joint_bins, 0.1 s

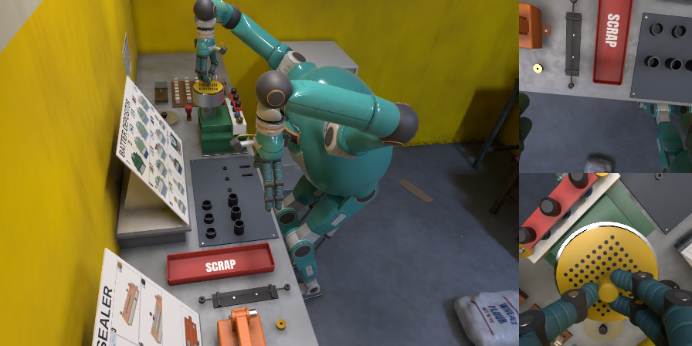R joints 136 75 -71 106 122 -105 20, 430 -179 262, -2 3 -100, 68 73 1, 7, tips 0 -13 146, 12 12 147, -12 10 146. L joints 40 132 1 87 -50 104 -81, 394 464 301, 0 0 -100, 0 -100 0, 126, tips 0 75 145, 12 -74 147, -12 -74 147. Torso joints 378. Base. Camera 606 1088 862, -23 -74 -63, -97 25 7

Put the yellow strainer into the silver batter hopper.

127 128 128 129 128 129 128 0 128 128 128 128 128 128 128 128 128 128 128 128 128 128 128 128 255 128 128 128 128 128 128 128 128 128 128 128 128 128
